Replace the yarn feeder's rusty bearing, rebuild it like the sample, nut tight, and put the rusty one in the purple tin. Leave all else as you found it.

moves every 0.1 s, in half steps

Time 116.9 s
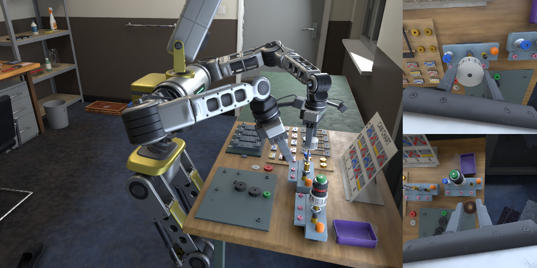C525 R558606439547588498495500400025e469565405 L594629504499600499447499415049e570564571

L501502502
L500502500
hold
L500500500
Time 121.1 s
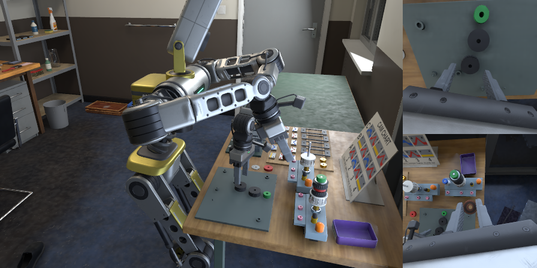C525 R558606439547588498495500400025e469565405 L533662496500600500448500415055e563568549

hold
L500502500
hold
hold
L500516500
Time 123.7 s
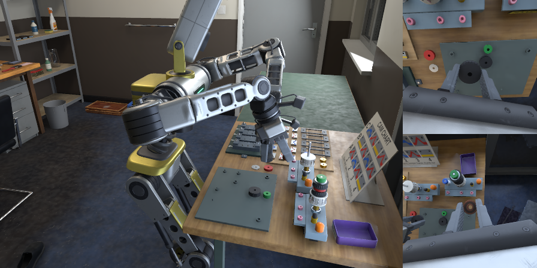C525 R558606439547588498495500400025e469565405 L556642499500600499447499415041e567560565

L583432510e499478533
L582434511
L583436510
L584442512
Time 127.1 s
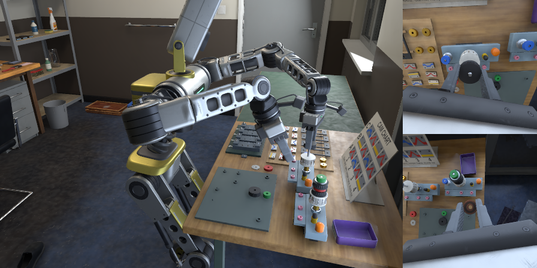C525 R558606439547588498495500400025e469565405 L594632504500600499447499415040e570565571

hold
L500500500
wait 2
L500510500
L500522500
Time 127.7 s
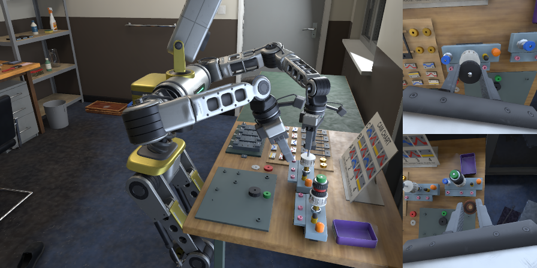C525 R558606439547588498495500400025e469565405 L594633504500600500447500415040e570565571

L500536500
L500542500
L500536500
L500520500
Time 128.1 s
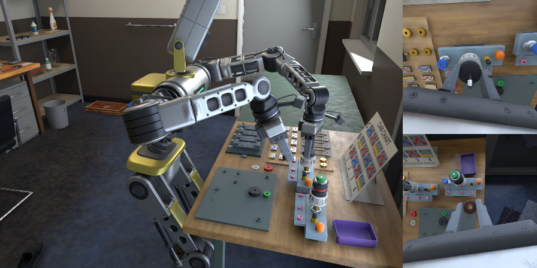C525 R558606439547588498495500400025e469565405 L594641504500600500447500415040e571569570

L500508500
hold
hold
L500500500500500500513
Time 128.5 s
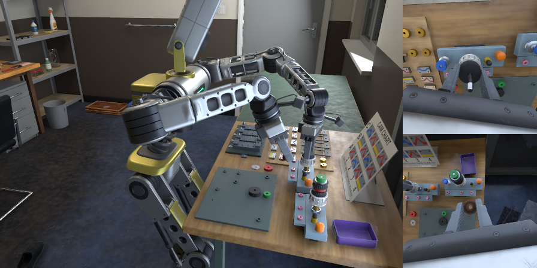C525 R558606439547588498495500400025e469565405 L594642504500600500447500415040e571569570

hold
hold
hold
L500498500
L500482500
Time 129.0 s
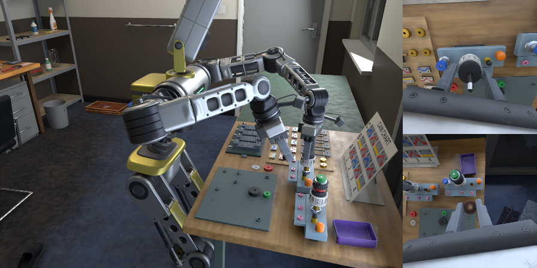C525 R558606439547588498495500400025e469565405 L594642504500600500447500415053e571569570

L500462500
L500432500
L498414501e488454503
L491424508
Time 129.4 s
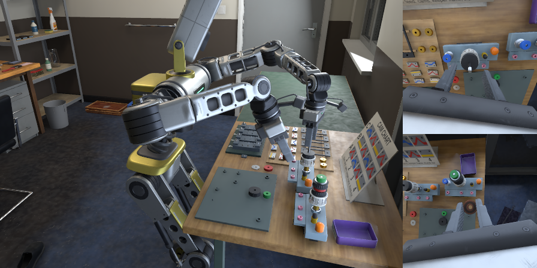C525 R558606439547588498495500400025e469565405 L594627504500600499447500415053e569563571

L479450520
L461482540
L446506554
L444538558
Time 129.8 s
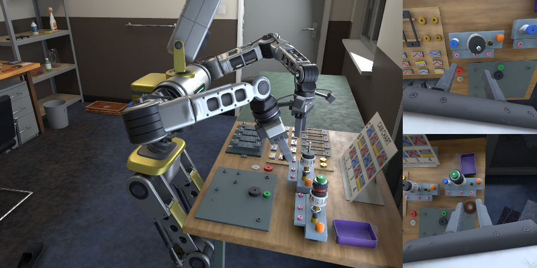C525 R558606439547588498495500400025e469565405 L585624513500600499447500415053e568557581

L448566553501498502497
L450586549
L451592546500500500500
L453594545e506528525
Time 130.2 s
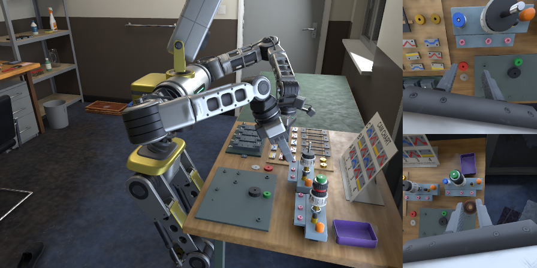C525 R558606439547588498495500400025e469565405 L574642523500600500448500415050e569562590

L454594544500500500497e505526520
L458594542
L464588536
L479570523
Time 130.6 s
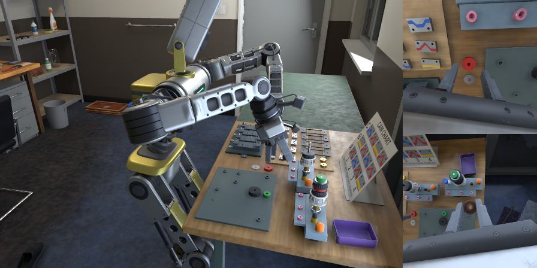C525 R558606439547588498495500400025e469565405 L566662532500600500448500415047e571569594

L492548510
L498526501
hold
hold
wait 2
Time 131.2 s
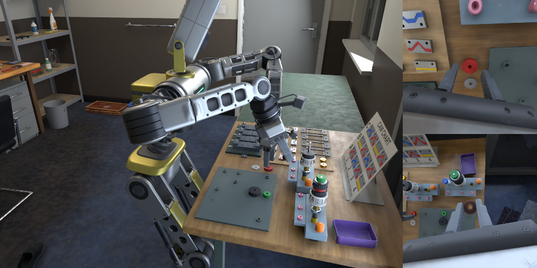C525 R558606439547588498495500400025e469565405 L566667532500600500448500415047e572573593

L500516500
L500530500
L500532500e504534500
L500524500e503534505
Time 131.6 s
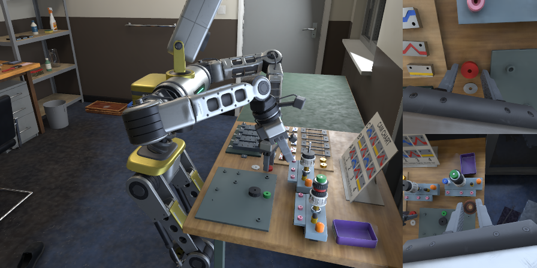C525 R558606439547588498495500400025e469565405 L566672532500600500448500415047e573576592

L500514500
hold
hold
hold
L500500500500500500478
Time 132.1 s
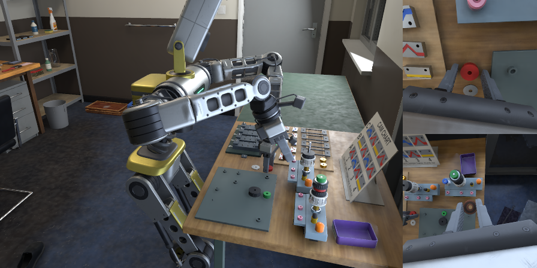C525 R558606439547588498495500400025e469566405 L566673532500600500448500415047e573579592

hold
hold
hold
L500492500
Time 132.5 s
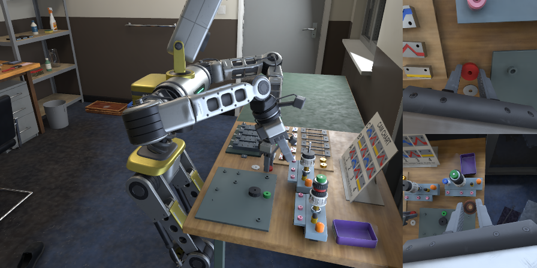C525 R558606439547588498495500400025e469566405 L566673532500600500448500415033e573579592

L500478500
L503454498500500500490
L506428494
L515412486
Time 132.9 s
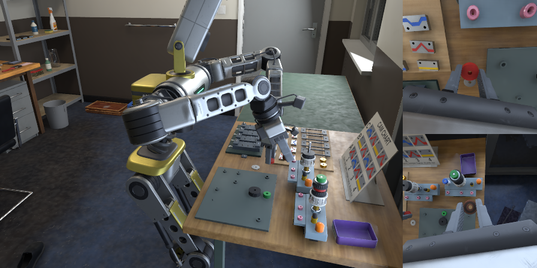C525 R558606439547588498495500400025e469566405 L566664531500600500448500415033e572574595

L528410473
L538412463
L540412459
L542412458e494462471
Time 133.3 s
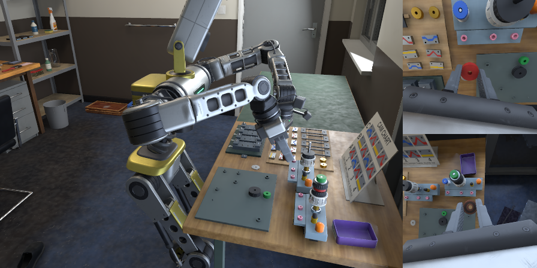C525 R558606439547588498495500400025e469566405 L574644524500600500448500415033e570566593

L542414458e493464466
L544418457e493470462
L544424457
L548438452
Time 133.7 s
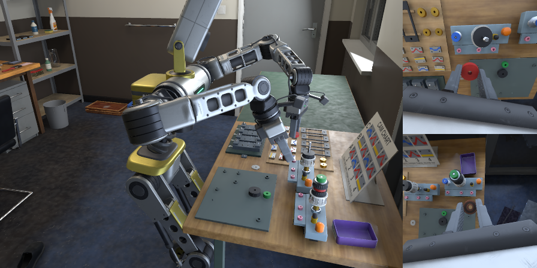C525 R558606439547588498495500400025e469565405 L584625514500600500448500415033e569559585

L554464446
L551490450
L541510460
L525522475
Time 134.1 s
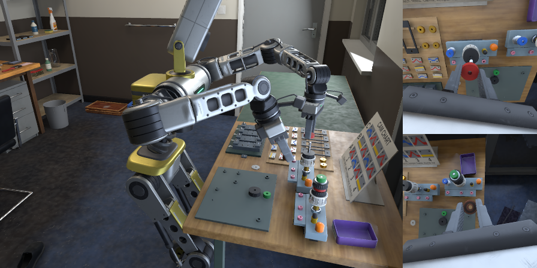C525 R558606439547588498495500400025e469565405 L594623504499600500448500415033e569561573

L512526488
L503520498
L501510502
hold
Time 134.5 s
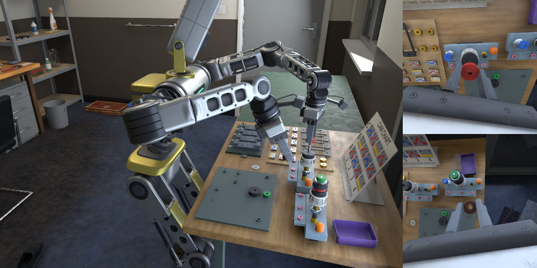C525 R558606439547588498495500400025e469565405 L594627504500600500448500415033e570564571

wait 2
L500502500
L500506500
L500510500
L500510500
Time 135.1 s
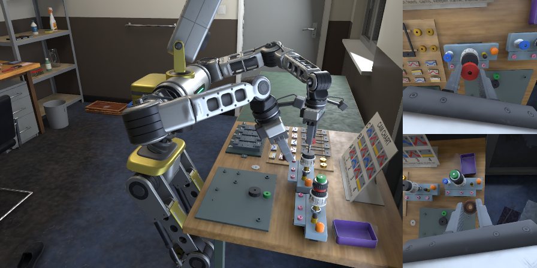C525 R558606439547588498495500400025e469565405 L594628504500600500448500415033e570564571

L499510498
L498510497
L497510495
L496510493
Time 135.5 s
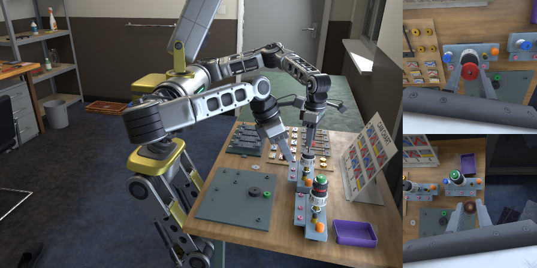C525 R558606439547588498495500400025e469565405 L594630504500600500448500415033e570565571

L496512493
L496512493
L497510495
L499510498
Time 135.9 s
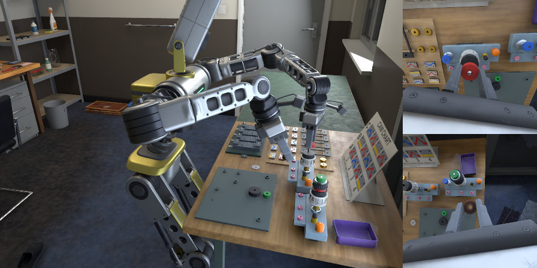C525 R558606439547588497495500400025e469565405 L594631504501600500448501415033e570566570

L502510503
L504510507
L505510509
L506510510
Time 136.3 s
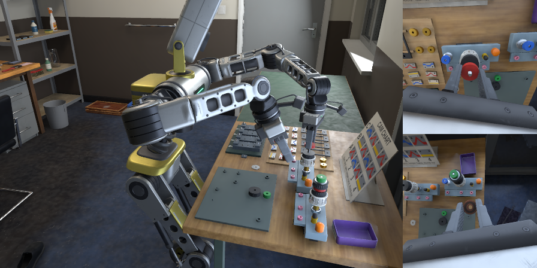C525 R558606439547588498495500400025e469565405 L594632504499600499448499415033e570566572

L506504506
L504504502
L502504499
L500502500
